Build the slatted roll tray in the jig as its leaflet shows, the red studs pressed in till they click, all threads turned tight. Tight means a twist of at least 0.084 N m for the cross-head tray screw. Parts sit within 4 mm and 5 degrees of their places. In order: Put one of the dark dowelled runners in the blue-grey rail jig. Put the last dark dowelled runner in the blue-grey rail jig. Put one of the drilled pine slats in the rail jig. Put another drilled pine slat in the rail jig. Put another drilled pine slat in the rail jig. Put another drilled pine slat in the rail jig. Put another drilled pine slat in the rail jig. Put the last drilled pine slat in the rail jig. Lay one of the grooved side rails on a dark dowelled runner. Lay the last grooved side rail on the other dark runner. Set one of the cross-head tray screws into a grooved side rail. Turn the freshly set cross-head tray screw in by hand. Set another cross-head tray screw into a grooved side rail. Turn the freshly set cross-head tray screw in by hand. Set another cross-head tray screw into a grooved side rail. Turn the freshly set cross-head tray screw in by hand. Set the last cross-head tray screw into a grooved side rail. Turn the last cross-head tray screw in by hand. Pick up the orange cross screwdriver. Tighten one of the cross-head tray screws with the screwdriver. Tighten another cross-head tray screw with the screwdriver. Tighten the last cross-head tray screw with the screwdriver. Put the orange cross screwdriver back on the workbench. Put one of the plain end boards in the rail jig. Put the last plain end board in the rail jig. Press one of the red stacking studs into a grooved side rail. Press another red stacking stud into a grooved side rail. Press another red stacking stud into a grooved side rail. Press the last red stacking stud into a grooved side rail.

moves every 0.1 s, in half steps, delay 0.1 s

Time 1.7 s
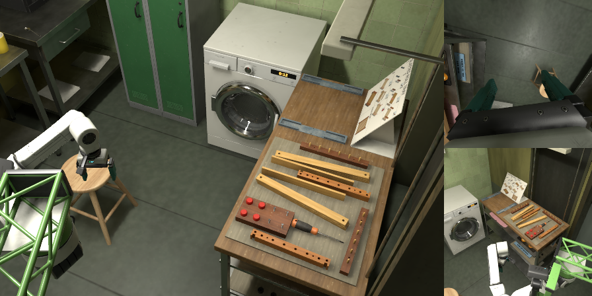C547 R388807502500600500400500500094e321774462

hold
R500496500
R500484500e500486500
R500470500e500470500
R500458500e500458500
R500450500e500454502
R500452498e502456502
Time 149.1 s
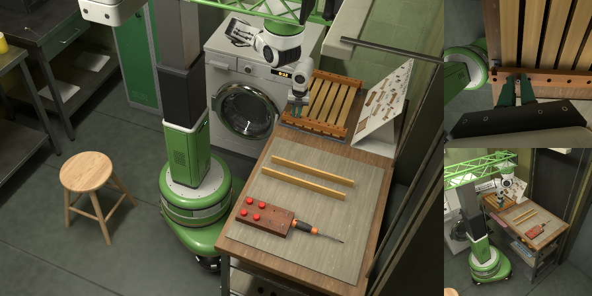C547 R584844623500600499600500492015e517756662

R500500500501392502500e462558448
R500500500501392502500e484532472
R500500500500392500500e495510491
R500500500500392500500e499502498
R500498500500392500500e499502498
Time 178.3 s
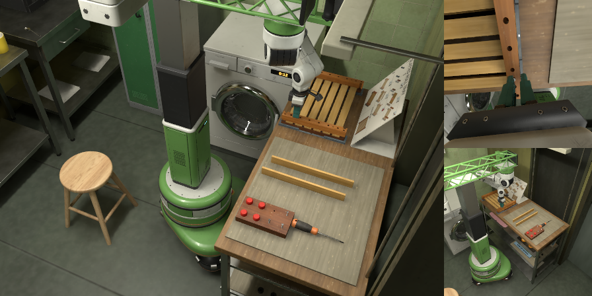C547 R584840618500600500468500405018e557728675

R508496372500518500500e587618470
R508500368500522500500e603628450
R508500368500524500500e611628429
R509500369500526500500e614622409
R506500369500528500500e608616392
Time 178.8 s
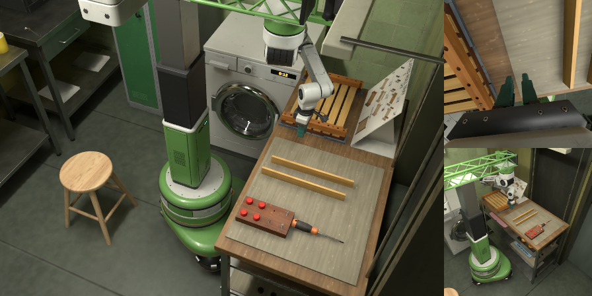C547 R586839585500600500453500412020e580758665

R506500369500530500500e598606375
R506500369500532500500e584594364
R500500367499532498500e569582357
R491500368499532498500e552572353
R479500371499532498500e535564351
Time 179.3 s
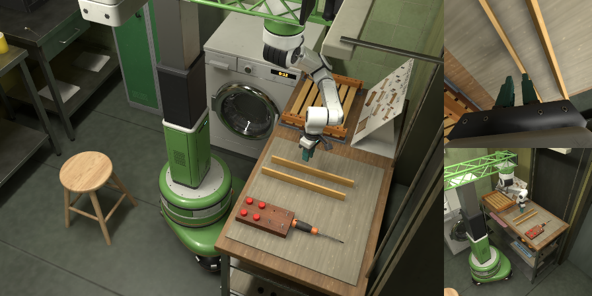C547 R587840550500600500430500428020e604785632

R468500375500532500500e519556352
R455500378500530500500e505548355
R447500380499528498500e491540359
R440500382497524499500e479532363
R435502387497520499500e475520368
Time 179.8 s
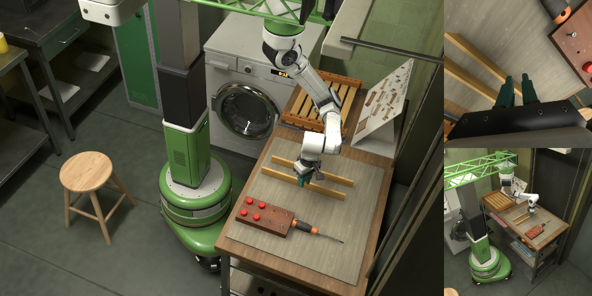C547 R578840517500600501413500450020e608799592

R436508396499516498500e496494372
R440514407497512499500e516470379
R461520435497508499500e524464416
R481522465e520472456
R496516486e514484485
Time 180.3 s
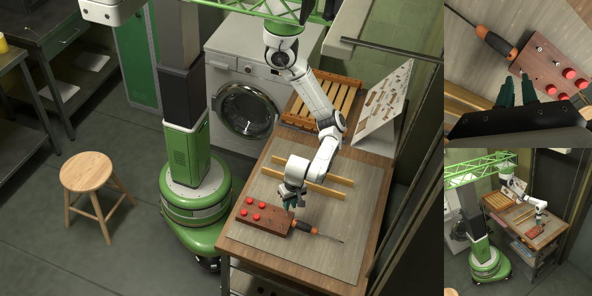C547 R562843493500600501407501463020e607797561

hold
hold
hold
hold
R501504497
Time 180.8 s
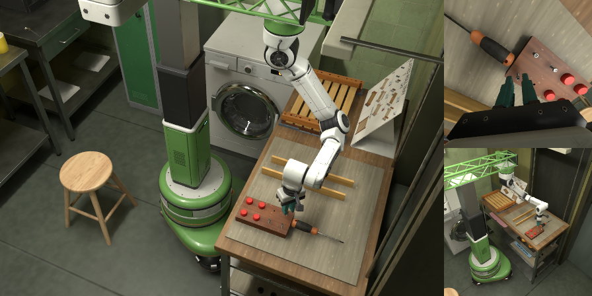C547 R562845491500600500407500463020e609795559

R500508496
R501508497
hold
R500504500
R499508498
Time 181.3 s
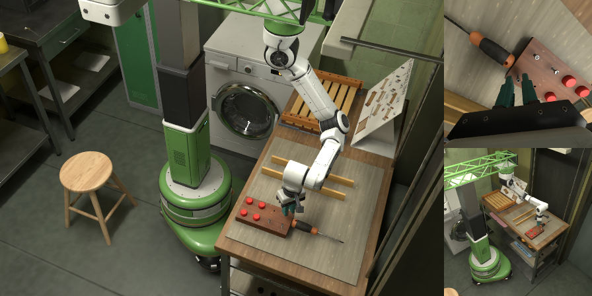C547 R562846491500600500407500463020e609796559

R500506500500500500480
hold
hold
hold
R500500500
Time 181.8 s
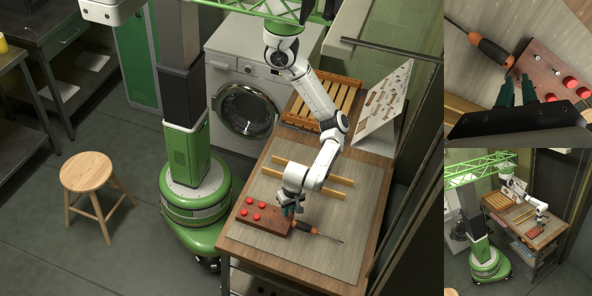C547 R562847491500600500407500463019e608796559

hold
hold
hold
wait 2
R500484500
R500466500
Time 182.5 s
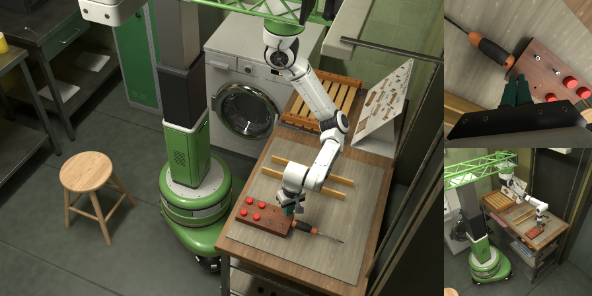C547 R562847491500600500407500463007e608796559

R501446502500498500500e525470480
R502434508500494500500e545450473
R514430527500474500500e558442491
R525438550500452500500e561444517
R536460565500440500500e562448542
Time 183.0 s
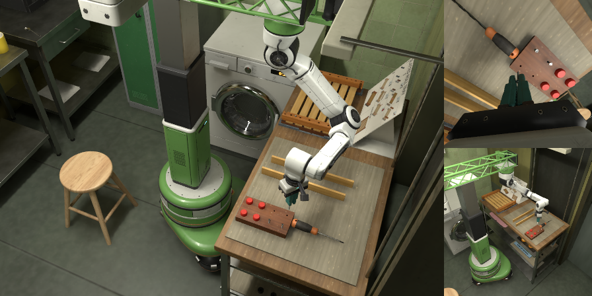C547 R564832495500600500413500451007e617787555

R537482571501434502500e558450554
R537494571501432502500e541468569
R535496567501432502500e529478573
R534496566500434500500e522482576
R535498563502434499500
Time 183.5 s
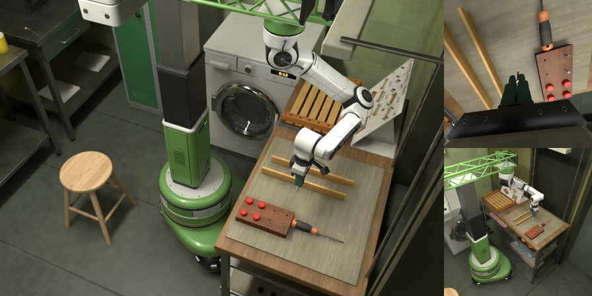C547 R573827512500600499456499410007e630776570

R534498561503434501500
R531498561501434502500e503492584
R531496561500434500500e503484584
R533498560500434500500
R531498556500432500500e484494586
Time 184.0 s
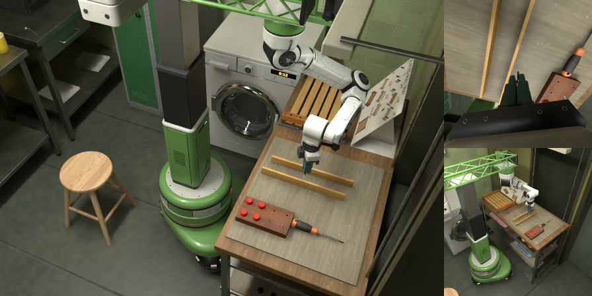C547 R582827528500600499515499401007e631775593

R528498555502432499500e492480577
R528496555502434499500
R529496553500434500500
R528498551500434500500
R528498551500434500500
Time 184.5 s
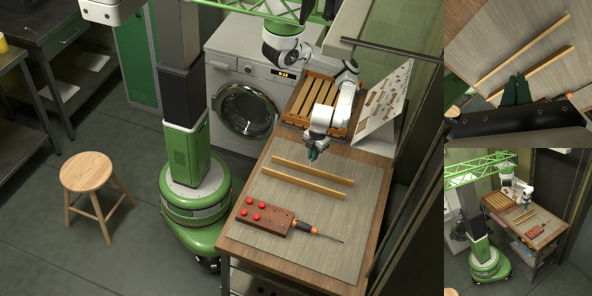C547 R590826543500600500570499428007e625773616

R528498551500434500500
R528498551501434502500
R528498551501434502500
R526498552500434500500e454482564
R527498554500434500500e455476562
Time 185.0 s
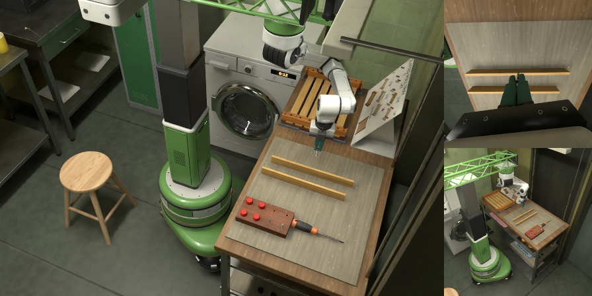C547 R597826556500600499598500482007e610774637

R530498554500434500500
R531496556500434500500
R530496559502434499500
R532498558502434499500
R533498560500434500500
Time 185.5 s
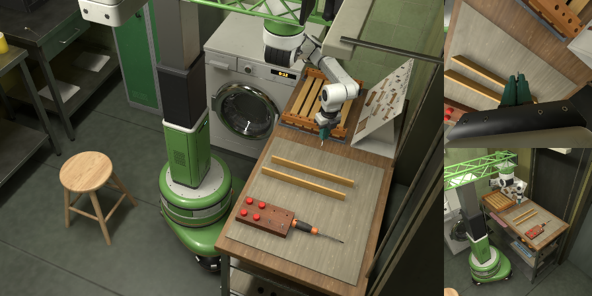C547 R605825571500600500591500541007e594771652

R532496562500434500500
R533496564500434500500
R539498570500434500500
R544498578500436500500
R548498588500446500500
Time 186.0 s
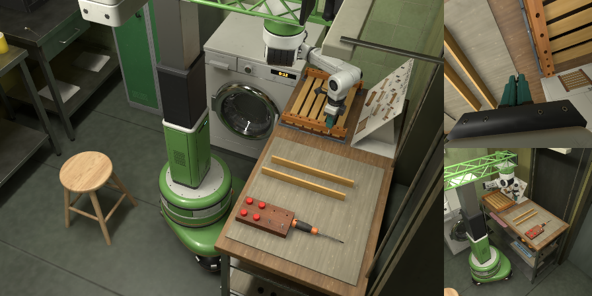C547 R615825589500600500551500586007e575771660

R549500590502458499500
R536504569502474499500
R522510541500486500500
R510508517
hold
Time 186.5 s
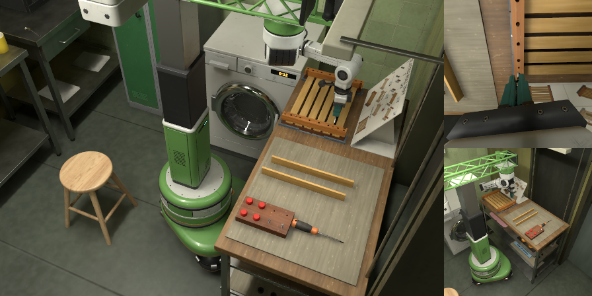C547 R624826606500600500524500597007e565770663

hold
hold
hold
R497512499501500502500
R497526499500500504500
R500530500
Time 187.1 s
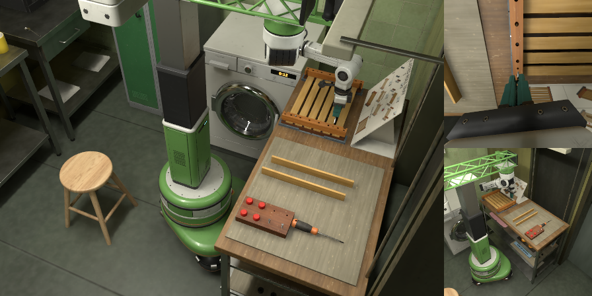C547 R624828606499600500525500597007e565770663

R500528500
R500520500
R500516500
R500512500
R499512498
